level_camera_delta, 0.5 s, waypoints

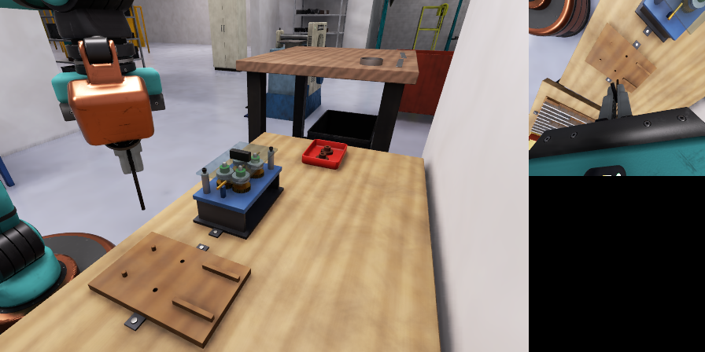R -186 176 347, 1 100 -3, 90 0 44, 4. Camera 412, 0 49 87, 100 0 0

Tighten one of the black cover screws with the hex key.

R522487562502376503496
